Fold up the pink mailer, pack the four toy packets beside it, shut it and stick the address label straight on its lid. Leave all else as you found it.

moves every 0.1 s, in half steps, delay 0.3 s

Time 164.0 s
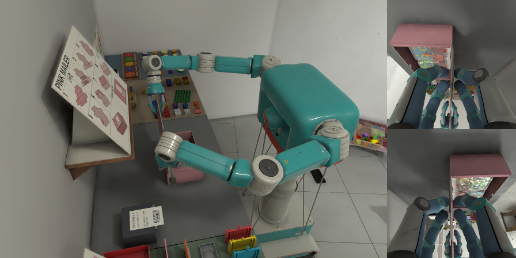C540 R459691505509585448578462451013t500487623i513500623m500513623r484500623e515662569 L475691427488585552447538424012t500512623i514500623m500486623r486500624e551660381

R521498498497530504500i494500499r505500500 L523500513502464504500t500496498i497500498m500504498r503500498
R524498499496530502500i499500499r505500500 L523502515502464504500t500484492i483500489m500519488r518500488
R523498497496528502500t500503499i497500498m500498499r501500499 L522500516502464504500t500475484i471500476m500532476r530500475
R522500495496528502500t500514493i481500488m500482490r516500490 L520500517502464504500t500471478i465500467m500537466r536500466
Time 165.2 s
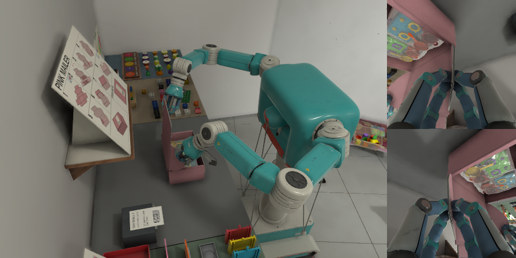C540 R471692504469582452532462413004t500490622i505500623m500508622r493500622e522662592 L488692434446580526517540410003t500508623i506500622m500492623r493500623e564654366

R517498485495528503500e494494485 L508502528505466506500
R517498485495528503500e492502480 L505502527505466506500
R516500483495528503500e490504476 L505504527505466506500
R515498481495528503500 L502502526505466506500
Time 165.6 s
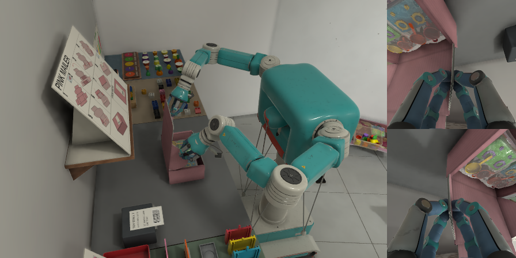C540 R475693502456579458512459410003t500491622i505500623m500508622r492500622e522660592 L490693438438577512539545419002t500508622i506500622m500492623r493500623e561654369

R515500481495528503500 L502502526505466506500
R514500479495528503500t500523483 L500502527505466506500
R511498478495526503500 L500504527505468506500
R511498478493526504500 L505510522501478515500
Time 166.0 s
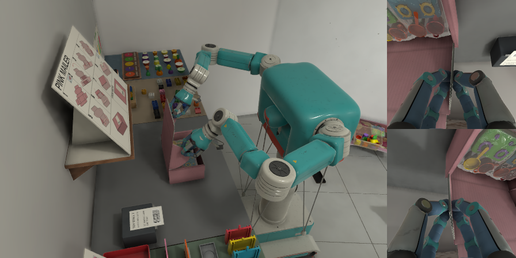C540 R477694500446577466492455411003t500491622i505500623m500507622r492500622e521661589 L491693442433574498557550435002t500508622i506500622m500493623r493500623e555655376

R511498478493526504500 L511516517495490525500
R510496477495526503500 L515522512493498531500m499535468r536501466
R509496478495528503500 L517524511490500532500
R510498479493526504500t500522484i464501465r534501468 L519526510488502533500
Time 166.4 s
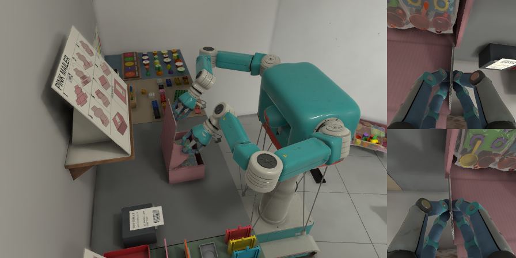C540 R479694497438574475474451417003t500491621i506500623m500507622r492500622e518662582 L491694446429569484566557452001t500507622i506500622m500493623r493500623e550657385

R514504484492522506500 L518526509489504535500e492528515
R523516492492512515500i464501464m501468470r534501468e497516486 L516526505486506534500m499534469r536501465e493524513
R531528500492500524500 L513526502484508533500e495526512
R532534506495492525500 L512526501482510534500e497528511
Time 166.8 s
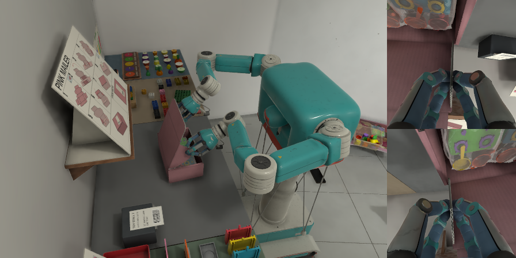C540 R481695494432572486458446427002t500492621i506500623m500507622r492500622e516664573 L495698447415549479552569450001t500507622i506500622m500493622r492500623e548662387

R528536506499486525500 L512526501482510534500e496528513
R523536506504482525500 L511524499484508533500e495528516
R520530508505482522500 L509520500484508531500t500476481i466501468m499534469r536501464e496526518
R513516502502488512500t500521484i464501464r534501468 L505512502489506522500
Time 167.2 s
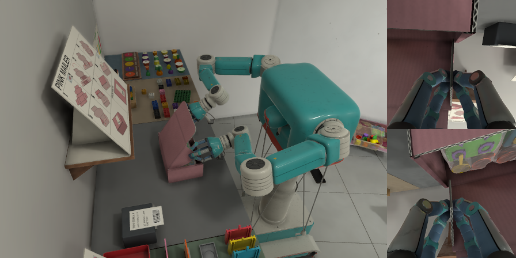C540 R486701495421559485464435432002t500492622i506500623m500507622r492500622e516669573 L498703447405524480531575441001t500507622i506500622m500493623r492500623e547668389

R507504496i464501463m501467470r534501468
Ri464501463m501467470r534501468
Ri464501463m501467470r534502467 Li466501468m499534469r537501464
Ri464501463m501468470r534502467 L500496504i466501468m499534469
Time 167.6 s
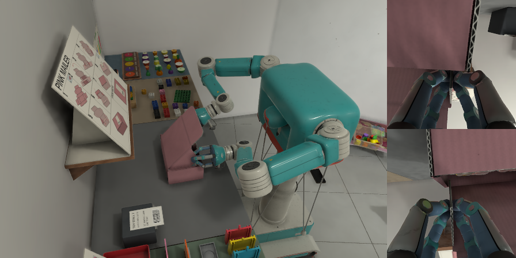C540 R489707496414546478481432429002t500492622i506500623m500507622r492500622e518674578 L500707446401502483513574434001t500507622i506500622m500493623r492500623e547672391

Ri464502463m501468470r534502467 Lt499476482i466501468m499534469
Ri464502463m501468470r534502467 Lt499476482i466501468m499534469r537501463
Ri464502463m501468471r534502468 Lt499476482i466501468m499534469r537501463
Rt500519486i466502467m501470474r532502471 Lt499476482i466501468m499534469r537501463
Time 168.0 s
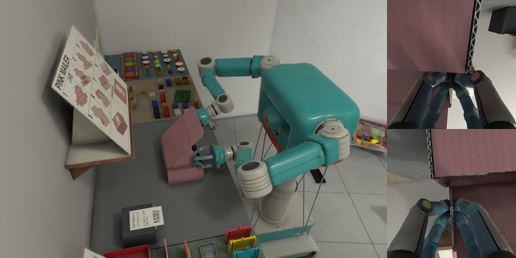C540 R489707496414546478481432429002t500492622i506500623m500507622r492500622e518674578 L500707446401502483513574434001t500507622i506500622m500493623r492500623e547673391

R503496496t500509494i482501488m501485490r517501489 Lt499476482i466501468m498534469r537501463
Rt500499500i501500500m500501500r499500500 Lt499476482i466501468m498534469r537501463
R504494495t500498500i502500500m500502500r498500500 Lt499476482i466501468m498534469r537501463
R505492497t500498500i502500500m500502500r497500500 Lt499476482i466501468m498534469r537501463
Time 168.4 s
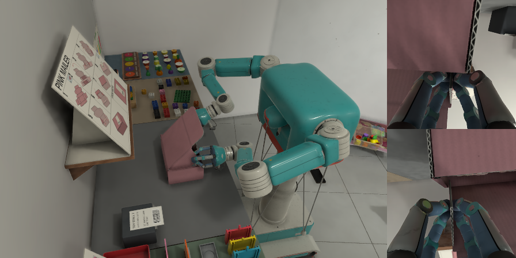C540 R489707496414546478481432429002t500492622i506500623m500507622r492500622e518674578 L500707446401502483513574434001t500507622i506500622m500493623r492500623e547673391

R519488506t500497500i503500499m500503500r496500500 Lt499476482i466501468m498534469r537501463
R540482513503500501500t500490500i513500499m500511500r490500500 Lt499476482i466501468m498534469r537501463
R555466498505496502500t500478500i523500498m500519501r480500500 Lt499476482i466501468m498534469
R556448473510490502500t500475499i521500500m500519501r476500499 Lt499476482i466501467m498534469r537501462
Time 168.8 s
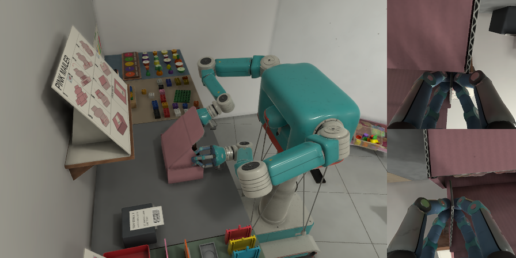C540 R490707496415547477482432429007t500489622i509500624m500509622r489500622e518674578 L500707447401502484512574434001t500507622i506500622m500493623r493500623e547673391

R553434454513488500500t500486500i513500500e485458436 Lt499476482i466501467m498534469r537501462
R550428445513486500500t500498500r494500500e486446429 Lt499476483i467501469m498533470r536501463
R547424442513484502500t500504501r501500501e491442430 L502498499t499482488i473501478m498527479r531501473
R539420444511484503500m500502500r504500501e502422434 Lt499483489i474501480m497525481r530501475
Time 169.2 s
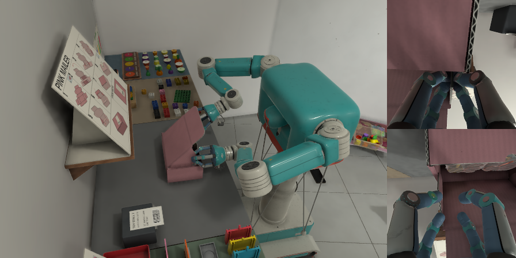C540 R500700495415547476485435426042t500469622i526500622m500524623r472500623e517672573 L500707447401502484512574433001t500507622i506500622m500493623r493500623e547673391

R528412449505488506500e509392452 Lt499483489i474501480m497525481r530501474e501504502
R517406455498490510500e516396469 Lt499483489i474501480m497526481r530501474
R500416453493492513500e513436477 Lt499483489i474501480m497526481r530501474
R480430448493492513500 Lt499483489i474501480m497526481r530501474
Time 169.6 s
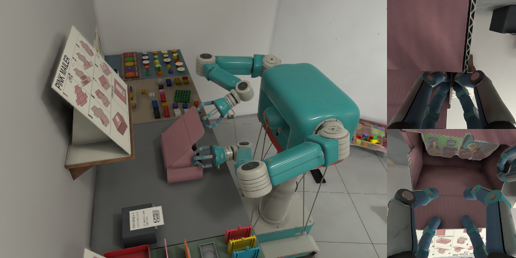C540 R510684482418549471495442419050t500468623i532500623m500531623r467500623e515658558 L500707447401502484512573433002t500508622i506500622m500493623r493500623e547673391

R460452440493492513500 Lt499483489i474501480m497526481r530501474
R445472438494494514500 Lt499483489i474501480m497526481r530501474
R458504454495496512500 Lt499483489i474501480m497526481r530501474
R488534477 Lt499483489i474501480m497526481r530501474
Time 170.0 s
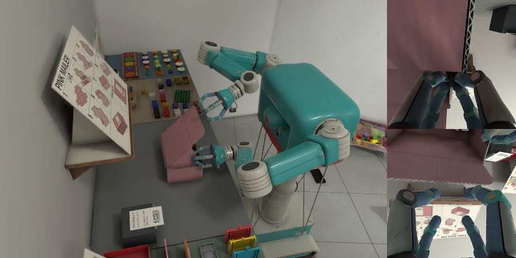C540 R509666471416541464505440420050t500468623i532500623m500532623r468500623e517642552 L500707447401501484512573433002t500508623i506500622m500493623r493500623e547673391

R508546494 Lt499483489i474501480m497526481r530501474
R516540501 Lt499483489i474501480m497526481r530501474
R518536504e497516495 Lt499482489i473501479m497527480r531501473
R519536506i503500501e497514495 Lt499479486i470501475m497530475r534501468
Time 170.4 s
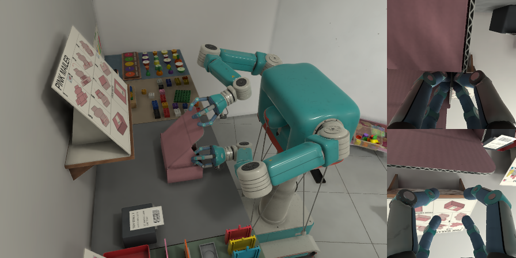C540 R501667461414533460512438423050t500468623i532500623m500532623r468500623e517645548 L500707447401502484512573433002t500508623i506500622m500493623r493500623e547673391

R516536505503502496500e498516492 Lt499477483i468501470m498533471r536501463
R512538505504502491500i505500502 Lt499476481i466501467m498534468r537501460
R507536505505504488500i506500502 Lt499476481i466501467m498534468r537501461
R506530503505504488500 Lt499476483i467501469m498534470r536501463
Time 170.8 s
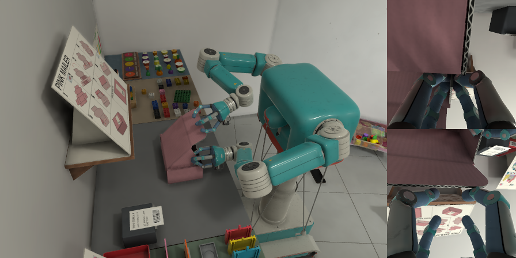C540 R505675461415533459512437423050t500468623i528500622m500532623r468500623e517649546 L500708447401502484513573433002t500508623i506500622m500493623r493500623e547673391

R503526501505502488500i505500501 Lt499482488i473502478m497527479r531501472
R498522501503500489500 Lt499483490i474502480m497526481r530501474
R498514501503500494500 Lt499483489i474502480m497526481r530501474
R499506503i505500500 Lt499483489i474502480m497526481r531501473
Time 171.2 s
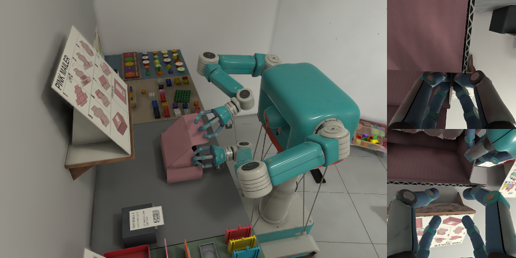C540 R507682462417541462506438422050t500468623i531500623m500532623r468500623e516652545 L500707447401501484512573433001t500508622i506500622m500493623r493500623e547673391

Lt499482488i474502480m497526480r531502473
Lt499482488i474502480m497526480r531502473
Lt499482489i474502480m497525481r531502473
Ri504500501 Lt499482489i474502480m497525481r531502473
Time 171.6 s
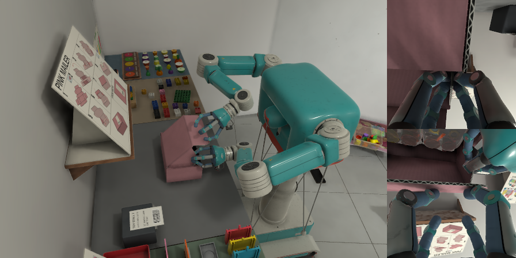C540 R507685462420546462503439420050t500468623i532500623m500532623r468500623e516654545 L500707447401501484512573433002t500508623i506500623m500493623r493500623e547673391

Lt499482488i475502480m497525481r531502473
Rt500499500 Lt499489494i483501490m498516490r521501486
L503496501t500498499i497500499m500503499r504500498
Rt500499501 Lt500501500i501500500m500499500r499500500
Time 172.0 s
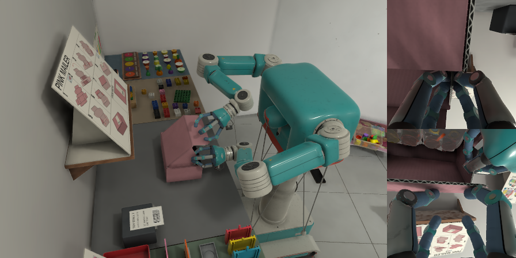C540 R507685462420546462503439421050t500469623i532500623m500532623r468500623e516654545 L500707447401501484512573433002t500508623i506500623m500493623r493500623e547673391

Ri503500501 L504496500t500502500i502500500m500498500r498500500
L514498502500500500500t500503499i503500499m500497499r497500499
L539500505t500505499i506500499m500494499r494500499
L557502497500500496500t500515499i516500499m500484499r484500499e500506500
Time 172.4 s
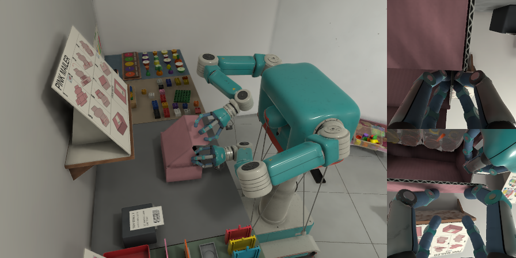C540 R507685462420546462503439421050t500468623i532500623m500532623r468500623e516654545 L500707447401501484512573433005t500510624i508500623m500491624r491500624e547673391

Rt500500499 L554498474497502486500t500521500i524500500m500476499r478500500
Ri501500500 L535494455494504476500t500525500i527500500m500474500r474500500
L513492451495506469500t500525500i527500500m500473500r473500500
Ri499500500 L495492455493506465500t500526500i527500500m500473500r472500500
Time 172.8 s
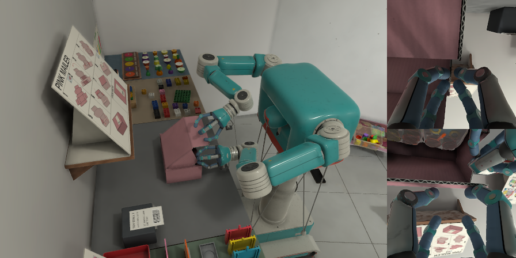C540 R507686462420546462503440420051t500468624i534500624m500532623r468500623e516654545 L507708447401503484513573433019t500517623i515500622m500484623r485500623e547674391

L482492466492506463500t500521500i523500500m500477500r476500500e532438454
L474494475494506463500e528438467
L468496478495506464500e526442473
L467496476493506465500i503500500
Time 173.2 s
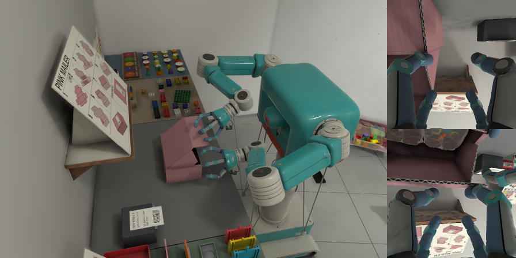C540 R507686462420546462503440420051t500468623i534500624m500532623r468500623e516654545 L510707437404524487526566429082t500549623i546500623m500453623r454500623e553665378

L467496476492506463500
L467496479494506463500
Ri500500499 L467496479495506464500
L467496476495506464500
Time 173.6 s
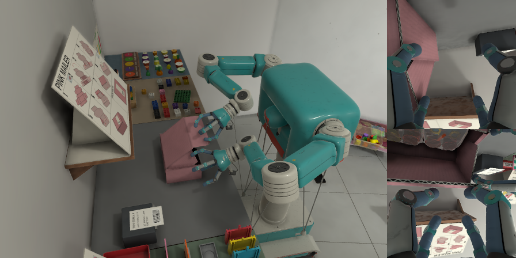C540 R507686462420546462503440420051t500468623i533500624m500532623r468500623e516654545 L504707431413548489539553424109t500561623i561500623m500439623r439500623e559652371

L466496477494506463500
L467496479493508465500
L469494480492514468500
R503500501499502498500 L469494480494520471500
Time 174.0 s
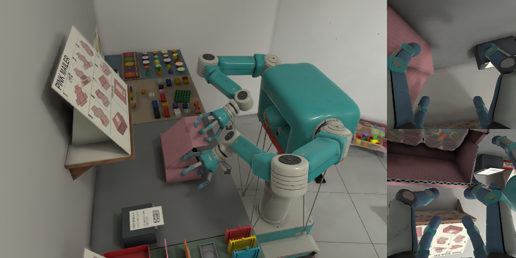C540 R507686462420546462503440420051t500468623i532500623m500532623r468500623e516654545 L497708427429570490547537420109t500561623i562500623m500439623r439500623e562643370

R506510503502504495500i500500501 L468494481496526475500
R509518504504504491500 L468494481496528475500
R508518507504504491500 L468492478496528475500
R508518507503504492500 L468492483496528475500
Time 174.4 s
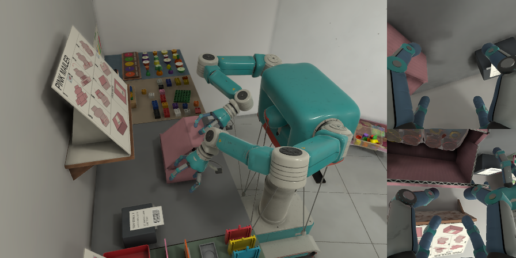C540 R507686462420546463502439420051t500468623i532500622m500532623r468500623e516654545 L489707422447584493546521414109t500561623i562500623m500439623r439500623e562639373

R510522506503504492500 L468496487497530477500
R509524504503504492500 L463502494499528480500
R507526505503502492500t500499501i501500500 L450512512507522492500
R507528505503502492500 L441526533516516501500e465542541
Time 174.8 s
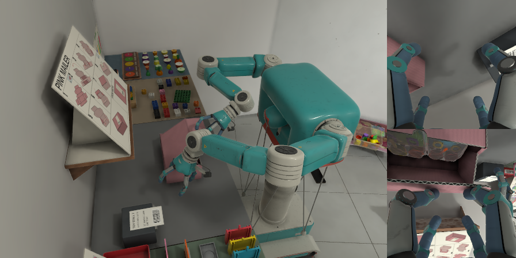C540 R509690463422553467495441419051t500468623i531500623m500532623r468500623e516657544 L482706418463593500530512405109t500561623i562500623m500439623r439500623e559641376

R506530503503502492500e502512495 L434536550521512510500e464550543
R504526503503502494500t500497501 L443534550520508512500e471548540
Rt500496501 L472518528e486528521
L493502508504500503500
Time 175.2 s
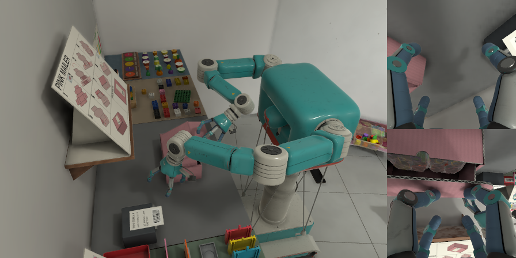C540 R510697464425558469490443418048t500470623i532500623m500532623r468500623e516661544 L471710421472595511514515402109t500561623i562500623m500439623r439500623e551648384

Rt500496501
Rt500496501 L502498499
Rt500495501
hold
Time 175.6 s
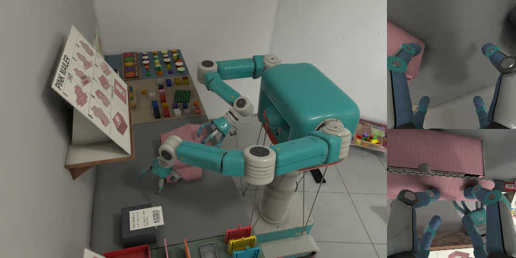C540 R511700465426561471487445417049t500470623i532500623m500532623r468500623e516661543 L464715428468592521510525404109t500561623i562500623m500439623r439500623e547655389

hold
R508490512502504486500t500493501i503500500m500503500r497500500 L506502503
R515482519503506471500t500483500i512500500m500512500r488500500 L513510507
R516478521503508467500t500473498i519500500m500520500r480500500 L514512511
R510478520503510467500t500465496i525500500m500525500r475500500 L514512511
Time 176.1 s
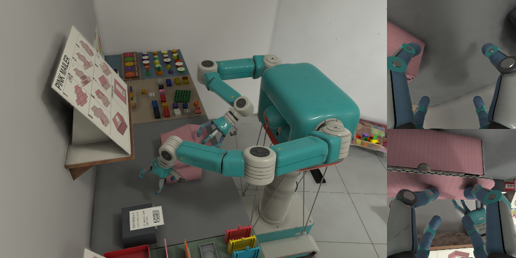C540 R511700465426561471487445417051t500468623i532500623m500532623r468500623e516661543 L464715428467592521510525404109t500561623i562500623m500439623r439500623e547655389

R497478515508508467500t500462492i527500500m500527500r473500500 L513512507
R484476508510506468500t500475495i528500497m500528497r472500497 L509510504
R478476505510506468500t500485494i528500491m500528491r472500491 L506508503
R475478504512508467500t500487490i527500485m500527485r472500485 L506506503498498501500
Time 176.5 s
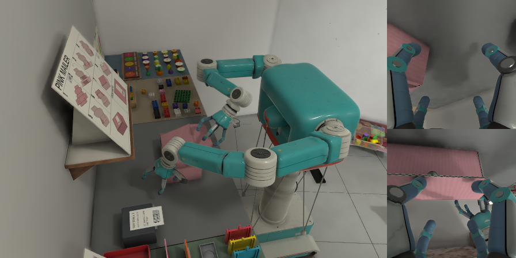C540 R514697469441577476470452418095t500441622i549500624m500550624r451500624e515661547 L466718430467592521510525404109t500561623i562500623m500439623r439500623e548655388

R471484504513506468500t500483486i526500482m500526482r474500482 L506506503
R469490505511506469500e502480495 L506506503500500500500
R469496505510506468500e503474496 L505508502
R467498506510506468500e503484485 L505506502
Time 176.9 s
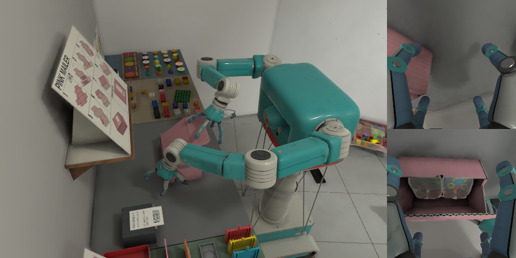C540 R510693471462591486455468417126t500412614i583500617m500583617r417500617e515659547 L467721431467592520511525404109t500561623i562500623m500439623r439500623e548656387

R467500506510506468500t500498498 L506506503
R468500508511506469500 L506508503
R481500503507502483500
R496498500502500495500
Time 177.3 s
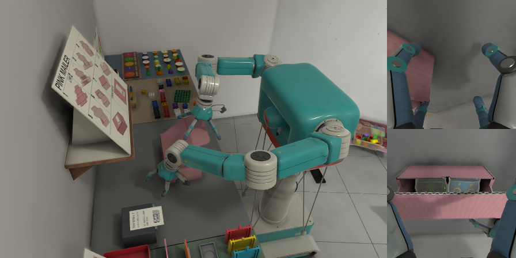C540 R503692472485599495445487417126t500401605i601500604m500600604r400500605e516655545 L468723431467592520511525404109t500561623i562500623m500439623r439500623e548657387

hold
hold
R501498502
L503498501
